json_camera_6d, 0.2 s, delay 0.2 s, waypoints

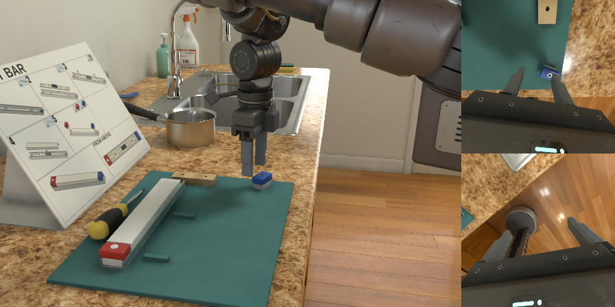R 334 -338 1221, 0 94 35, 56 -29 78, 110. L 46 22 964, 0 94 35, 44 -32 84, 53. Camera 427, 0 -94 -35
{"right": {"position": [0.334, -0.338, 1.221], "rotation": [-0.831, -0.197, 0.520, 0.556, -0.294, 0.778], "gripper": 0.110}, "left": {"position": [0.046, 0.022, 0.964], "rotation": [-0.899, -0.153, 0.411, 0.438, -0.318, 0.841], "gripper": 0.053}}

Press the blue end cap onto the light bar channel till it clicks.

{"right": {"position": [0.334, -0.339, 1.221], "rotation": [-0.829, -0.198, 0.523, 0.559, -0.292, 0.776], "gripper": 0.110}, "left": {"position": [0.066, 0.026, 0.992], "rotation": [-0.819, -0.204, 0.537, 0.574, -0.288, 0.766], "gripper": 0.053}}
